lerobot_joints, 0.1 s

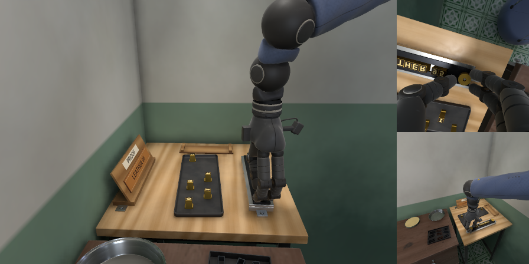R joints 121 33 -125 108 -65 19 26, 749 -187 50, 0 0 -100, -71 71 0, 23, tips 0 -24 176, 15 22 178, -15 23 178. Torso joints 569. Base. Camera 530 341 406, 56 -75 -36, -80 -60 -1
{"j1.pos": 121.3, "j2.pos": 32.6, "j3.pos": -125.5, "j4.pos": 107.8, "j5.pos": -65.5, "j6.pos": 19.3, "j7.pos": 26.5, "grip.pos": 15, "thumb_x.pos": 0.0, "thumb_y.pos": -23.5, "thumb_z.pos": 176.4, "index_x.pos": 15.2, "index_y.pos": 22.2, "index_z.pos": 178.0, "middle_x.pos": -15.2, "middle_y.pos": 22.8, "middle_z.pos": 178.4, "t1.pos": 568.9, "forward.pos": 0.0, "left.pos": 0.0, "turn_left.pos": 0.0}

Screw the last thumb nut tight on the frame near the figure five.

{"j1.pos": 122.9, "j2.pos": 31.4, "j3.pos": -128.2, "j4.pos": 108.0, "j5.pos": -62.9, "j6.pos": 20.4, "j7.pos": 2.2, "grip.pos": 15, "thumb_x.pos": 0.0, "thumb_y.pos": -22.7, "thumb_z.pos": 177.1, "index_x.pos": 15.2, "index_y.pos": 21.6, "index_z.pos": 178.0, "middle_x.pos": -15.2, "middle_y.pos": 22.9, "middle_z.pos": 178.3, "t1.pos": 569.1, "forward.pos": 0.0, "left.pos": 0.0, "turn_left.pos": 0.0}
